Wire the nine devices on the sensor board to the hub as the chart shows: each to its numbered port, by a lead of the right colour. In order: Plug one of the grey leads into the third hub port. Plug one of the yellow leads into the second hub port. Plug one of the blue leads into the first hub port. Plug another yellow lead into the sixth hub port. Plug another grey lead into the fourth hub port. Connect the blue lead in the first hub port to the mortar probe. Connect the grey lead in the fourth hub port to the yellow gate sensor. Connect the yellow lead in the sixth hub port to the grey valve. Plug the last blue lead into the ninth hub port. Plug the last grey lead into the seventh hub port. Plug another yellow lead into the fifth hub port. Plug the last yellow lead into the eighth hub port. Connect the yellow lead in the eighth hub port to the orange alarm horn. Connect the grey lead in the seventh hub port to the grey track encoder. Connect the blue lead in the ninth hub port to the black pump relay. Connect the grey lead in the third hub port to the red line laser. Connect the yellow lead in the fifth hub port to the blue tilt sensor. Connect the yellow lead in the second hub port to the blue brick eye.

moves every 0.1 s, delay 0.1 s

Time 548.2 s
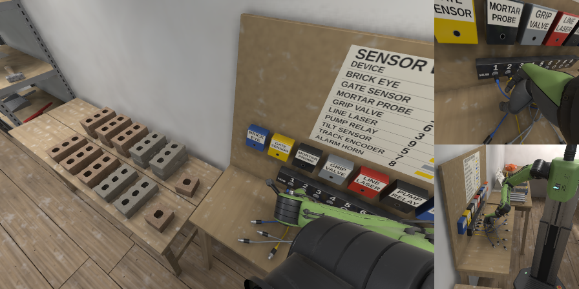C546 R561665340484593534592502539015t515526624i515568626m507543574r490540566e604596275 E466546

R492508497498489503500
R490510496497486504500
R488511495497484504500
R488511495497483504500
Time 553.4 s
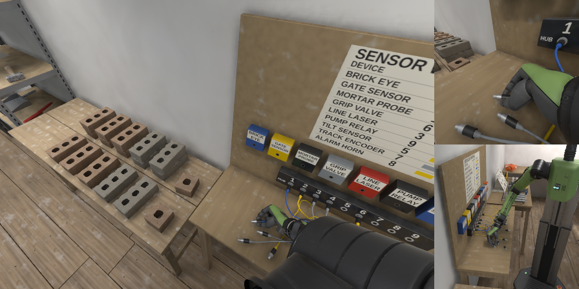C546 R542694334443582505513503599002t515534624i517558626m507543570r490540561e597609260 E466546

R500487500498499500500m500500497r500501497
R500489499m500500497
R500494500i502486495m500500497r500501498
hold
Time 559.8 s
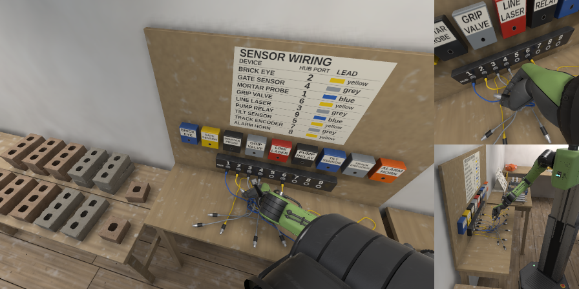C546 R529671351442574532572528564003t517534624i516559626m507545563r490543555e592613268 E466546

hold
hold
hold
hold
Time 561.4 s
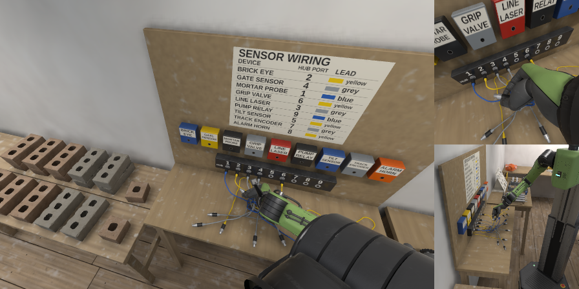C546 R529670351442574532571528564003t516534624i516559626m507545563r490543555e591613269 E466546

hold
hold
hold
hold
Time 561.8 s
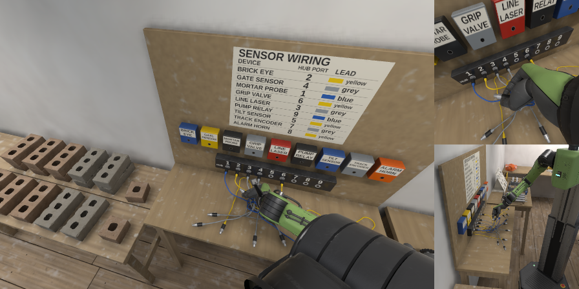C546 R529670351442574532571528564003t516534624i516559626m507545563r490543555e591613269 E466546

hold
hold
hold
hold
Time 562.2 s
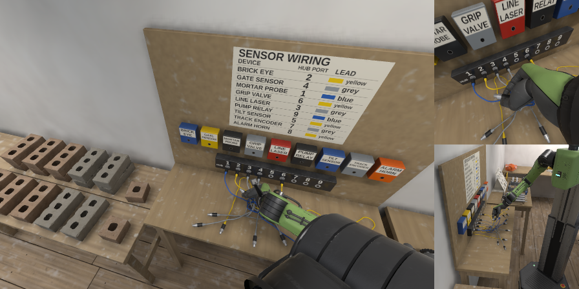C546 R529670351442574532571528564003t516534624i516559626m507545563r490543555e591613269 E466546

hold
hold
R499499500500501500500
R497497503500504501500
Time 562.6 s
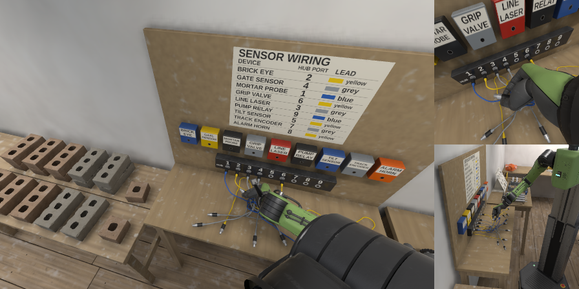C546 R529670351442574533572528564003t516534624i516559626m507545563r490543555e591613269 E466546

R494494508499508503500
R491491512499512504500
R490490514498515504500
R489488516498516505500
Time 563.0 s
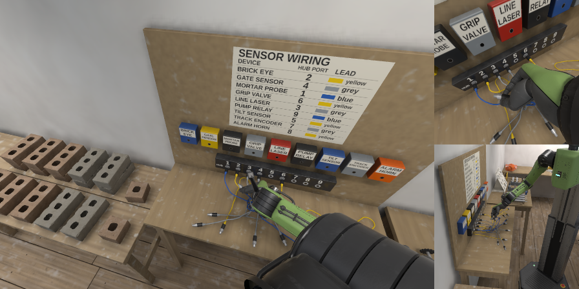C546 R526667356444572541580534550003t516534624i516559626m507545563r490543555e584619271 E466546

R488487517498517506500
R488486517497517506500
R488486517497517505500
R489486517496517506500
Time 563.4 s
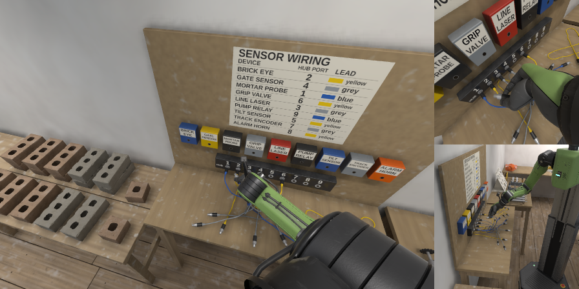C546 R521661363449569552586543527003t515534624i516559626m507545563r490543555e572625277 E466546

R489486516496517506500
R489487516496517506500
R489487515496517506500
R490487515496517506500
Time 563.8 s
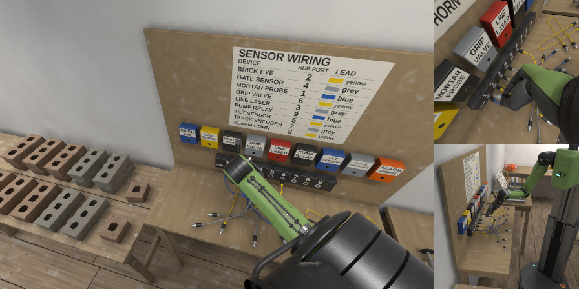C546 R516655371458568560586551502003t515534624i516559626m507545563r490543555e559628287 E466546

R490487514496516506500
R490488511496516505500
R491489509496515505500t504517494
R494492508496514504500
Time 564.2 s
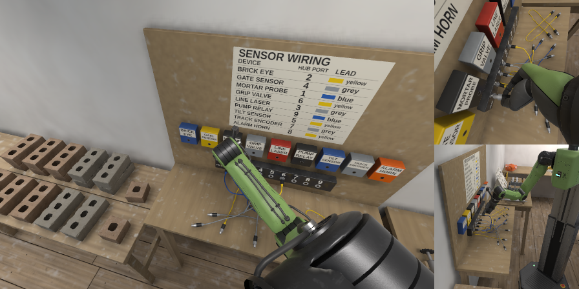C546 R512650376467569564579558479002t514534624i516559626m507545563r490543555e548627295 E466546

R496496508497511503500
R499501511498506501500
R502505513
R503504509
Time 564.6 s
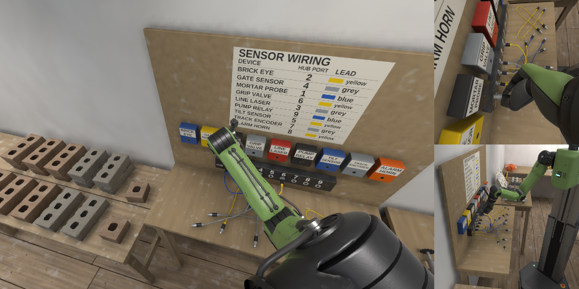C546 R512650380472570565575559468002t514534624i516559626m507545563r490543555e544626299 E466546

hold
R500499500500500500500t505517494
hold
hold
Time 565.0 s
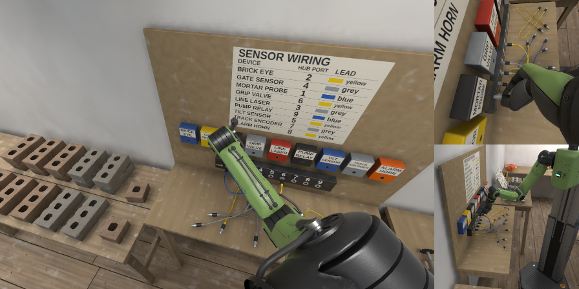C546 R512651382473570565575558469003t515534624i516559626m507545563r490543555e543625301 E466546

hold
hold
hold
R500500499
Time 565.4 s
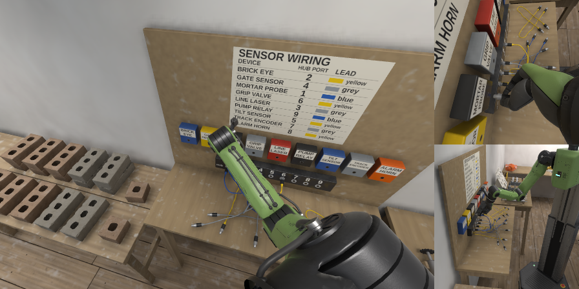C546 R512651382473570565575558469003t515534624i516559626m507545563r490543555e543625300 E466546

hold
hold
hold
hold
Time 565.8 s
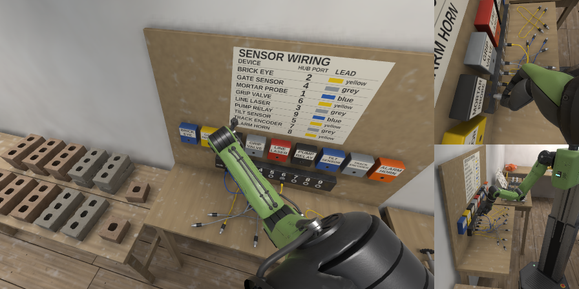C546 R512651381473570565575558469003t515534624i516559626m507545563r490543555e543625300 E466546

hold
hold
hold
hold
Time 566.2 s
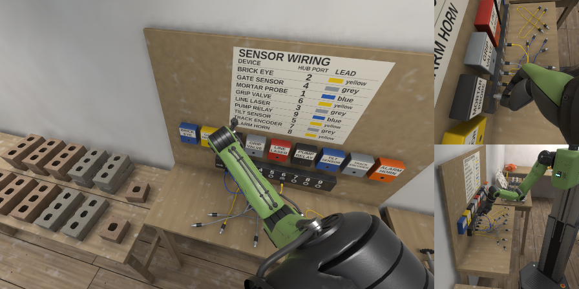C546 R512651381473570565575558469003t516534624i516559626m507545563r490543555e543625300 E466546

R501499504496500498500
R502499508492500496500
R501500509
R501500507498500499500
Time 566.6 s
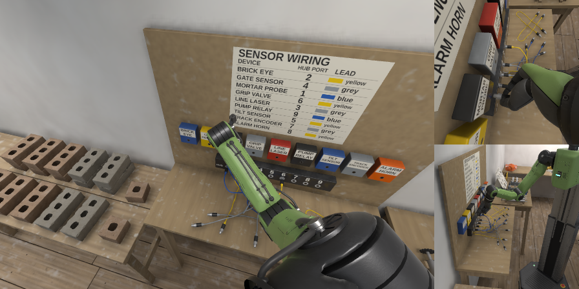C546 R513651384475576560577553465003t516534624i516559626m507545563r490543555e541624304 E466546

R502499505
R502499505
R501499505500500500500
R500499506
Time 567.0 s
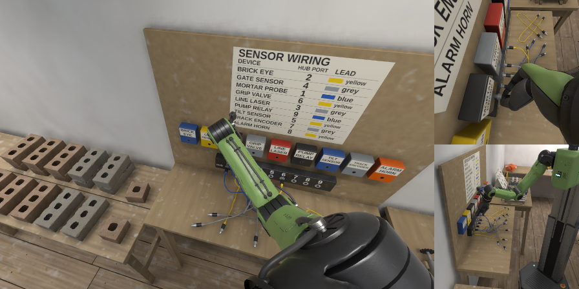C546 R513651386476576560577553465003t515534624i516559626m507545563r490543555e540622307 E466546

Rt506519493i503481492r500500501
Rt506522491i504477490
Rt506525490i504473488
Rt506528487i506471486
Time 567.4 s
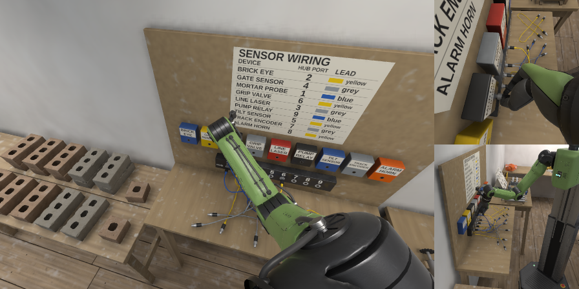C546 R514651387476576560577553464002t516534624i516559626m507545563r490543556e540622307 E466546

R500500502t507534484i508466482
R501500505t507535482i508464480
R502500508
R502500510
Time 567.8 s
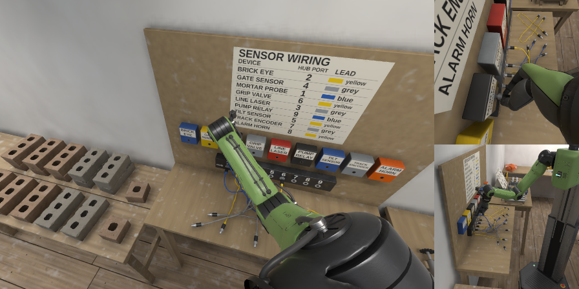C545 R514651388476576560577552464001t515535624i516559626m507545563r490543556e540622308 E466546

R501500512
R501501513
R501501513
Rt506533483i508462479
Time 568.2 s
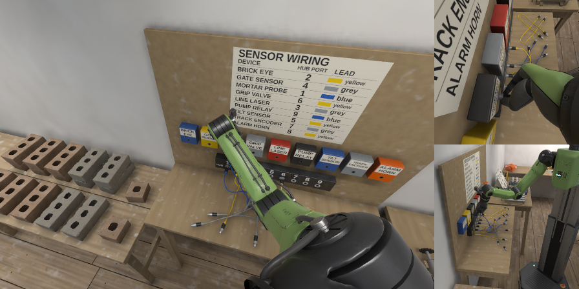C545 R514650391476577559577552464000t513537623i515560626m507545563r490543556e538620310 E466546

hold
R500502506
R500502501
R500502499
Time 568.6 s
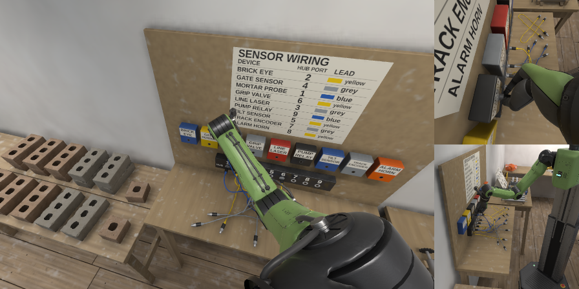C545 R514650390476576560577552464000t512537623i516559626m507545563r490543556e539620310 E466546

R499502497500500500500
hold
hold
hold
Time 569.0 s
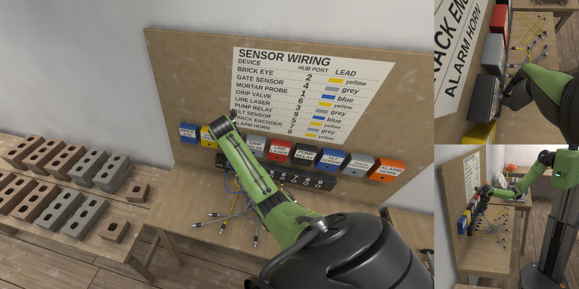C546 R514650389476576560577552464000t513536623i516559626m507545563r490543556e539621308 E466546

hold
Rt503518493i503480492
Rt500501500i500499500
Rt500499500i500501500
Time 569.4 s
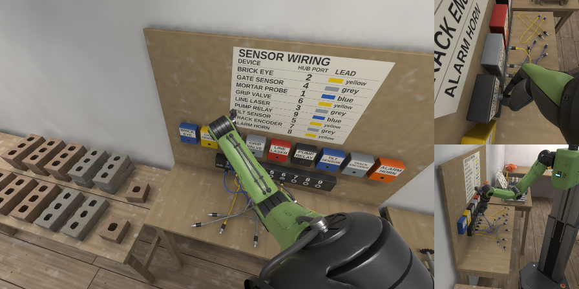C546 R514650389476576560577552464001t513536623i516559626m507545563r490543556e539621308 E466546

Rt500498500i500503500
Rt500497499i500503499
Rt500493500i499507499m500500502r500499502
Rt501491500i499508499m500497504r500498506
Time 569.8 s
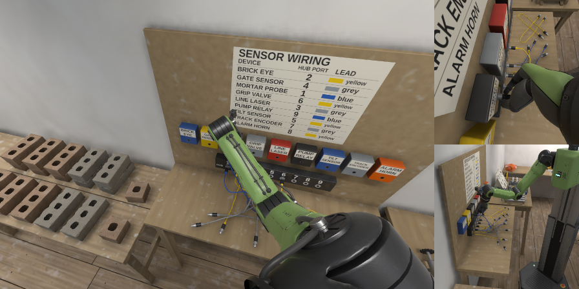C546 R514651388476576560577552464006t513532623i516563626m507545563r490543556e539621308 E466546

Rt501494501i499505500m499499507r500497507
Rt502498501i500501500m499500506r500498506
Rm500500506r500499504
R501496496m500500505r500500503
